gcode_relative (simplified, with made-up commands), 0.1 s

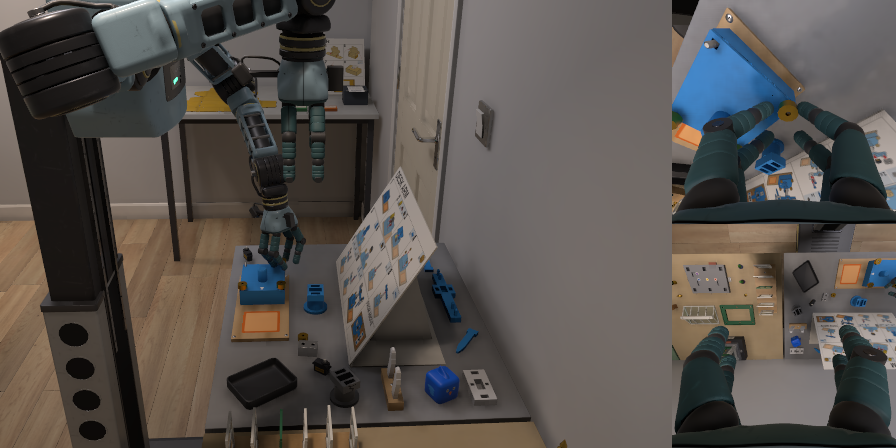R 343 -337 1291, 0 0 -100, 0 100 0, 112, tips 19 -66 131, 19 66 131, -19 66 131, -19 -66 131. L 307 135 867, 12 -12 -99, 71 71 0, 23, tips 19 21 132, 19 -18 131, -19 -19 131, -19 19 131. Base. Camera 329 -1145 1572, 7 90 -43, 100 -7 2

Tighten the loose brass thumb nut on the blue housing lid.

G4 P0
